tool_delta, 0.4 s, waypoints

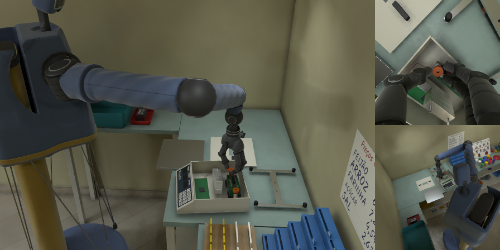R 190 961 1310, 1 100 0, 67 0 -74, 25, tips 0 -24 177, 15 23 178, -15 23 178. Base. Camera 1048, 0 49 87, 100 1 0

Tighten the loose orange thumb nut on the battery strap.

R500500500500500505492t500505499i500497499m500497499 B500500500
